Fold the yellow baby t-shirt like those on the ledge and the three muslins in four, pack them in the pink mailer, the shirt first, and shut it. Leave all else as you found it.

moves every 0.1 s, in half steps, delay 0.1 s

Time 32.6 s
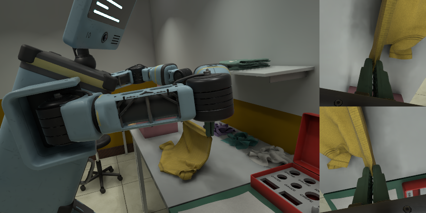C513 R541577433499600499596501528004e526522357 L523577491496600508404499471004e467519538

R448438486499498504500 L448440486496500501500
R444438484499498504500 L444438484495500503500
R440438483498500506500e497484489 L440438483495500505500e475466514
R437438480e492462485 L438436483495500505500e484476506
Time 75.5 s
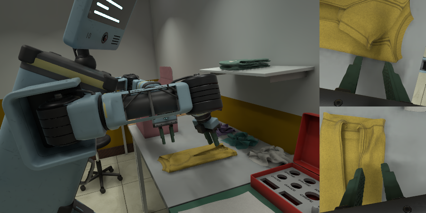C513 R551598454532594509556489418028e525525377 L502599470510595471404501471034e454532549

R453496468498470508500e505486454 L489504495504500501500
R450498470496468507503 L489506495504500499500
R450500472496466507500 L489506495504500499500
R449500473496466507500 L487506494504500501500
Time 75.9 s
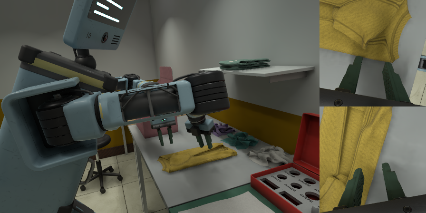C513 R540597447524596513575490434031e526522367 L500600469510596474404502471034e455531549

R450500478496466505500 L488506492504500501500
R449500482496466505500e500492479 L490506493506500500500e510492493
R449502484496466505500e499490481 L489506495
R448504486497464503500 L489506495504498501500
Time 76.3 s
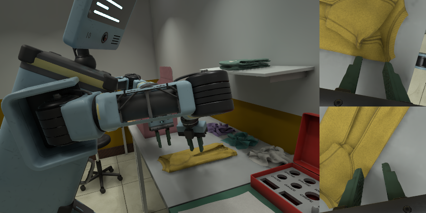C513 R529597442517597516589492455031e526522360 L498601468510597478404503471034e457531547

R448508486498464501500 L487508494504498501500
R452508487498466501500 L490506493504500499497
R454510487498466501500 L490504493504500499500
R456510488498466501500 L489504495504500501500
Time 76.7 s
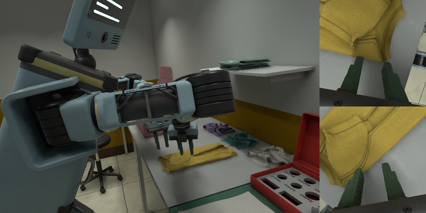C513 R519599439511598518598493481031e526521357 L495603466510598480405504470031e458531546

R458512488496468501500 L489506495504500501500
R461512489496470501500 L489506495504500501500
R463512492498472501500e501498504 L491504495504500499500
R467512493499474502500 L493504496504500499500
